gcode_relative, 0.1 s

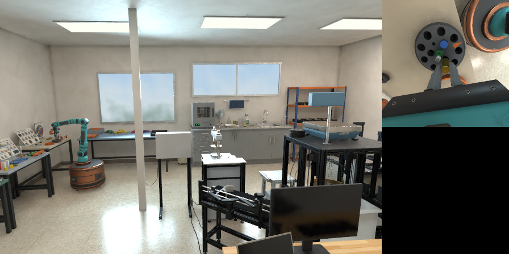R 488 -159 103, 0 0 -100, -91 42 0, 19. Base. Camera -508 4426 897, -33 -93 -16, -94 33 -1

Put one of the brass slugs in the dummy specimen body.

G91 G1 X0.0 Y0.0 Z0.0 A0.0 B0.0 C0.0 S13.4
